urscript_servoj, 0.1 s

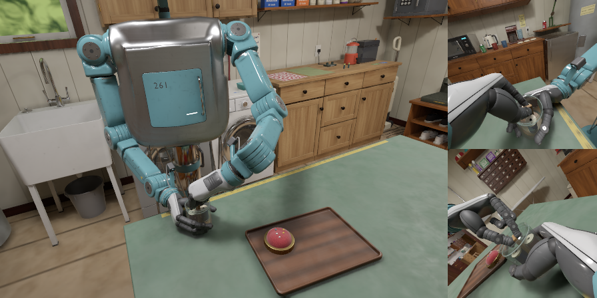R joints 5 0 -32 74 -11 5 104, 464 56 31, 34 93 -12, 93 -35 -12, 41, tips 15 19 123, 22 83 127, 5 67 125. L joints 46 14 -42 64 82 -77 -35, 458 28 79, -43 -24 -87, -38 92 -6, 0, tips 16 -37 124, 16 -53 126, 6 -44 66. Torso joints 403. Camera 1017 32 511, -89 12 -44, 17 98 -6
servoj([0.0915, 0.0058, -0.5576, 1.2894, -0.1970, 0.0906, 1.8091]) # right
rq_move(145) # right
set_thumb([0.015, 0.019, 0.123]) # right
set_index([0.022, 0.083, 0.127]) # right
set_middle([0.005, 0.067, 0.125]) # right
servoj([0.8070, 0.2364, -0.7247, 1.1100, 1.4322, -1.3356, -0.6134]) # left
rq_move(255) # left
set_thumb([0.016, -0.037, 0.124]) # left
set_index([0.016, -0.053, 0.126]) # left
set_middle([0.006, -0.044, 0.066]) # left
set_torso([0.403])

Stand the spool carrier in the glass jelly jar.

servoj([0.0926, 0.0062, -0.5588, 1.2871, -0.1958, 0.0895, 1.8106]) # right
rq_move(188) # right
set_thumb([0.016, 0.043, 0.118]) # right
set_index([0.022, 0.078, 0.128]) # right
set_middle([0.005, 0.048, 0.117]) # right
servoj([0.8063, 0.2335, -0.7259, 1.1014, 1.4294, -1.3314, -0.6210]) # left
set_thumb([0.017, -0.043, 0.122]) # left
set_index([0.017, -0.047, 0.124]) # left
